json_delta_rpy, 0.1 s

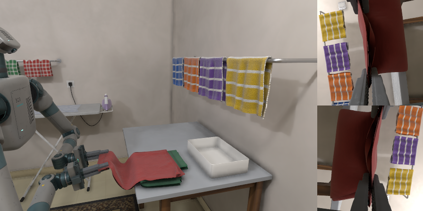R 466 -70 869, 98 12 14, -14 -2 99, 7. L 464 72 869, 98 -12 14, 14 -1 -99, 7. Base. Camera 515 -966 1392, 23 94 -24, 97 -24 0

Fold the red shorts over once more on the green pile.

{"right": {"position": {"x": 0.0, "y": 0.0, "z": 9.4}, "grip": 0.04}, "left": {"position": {"x": -0.1, "y": 0.4, "z": 9.3}, "grip": 0.03}}
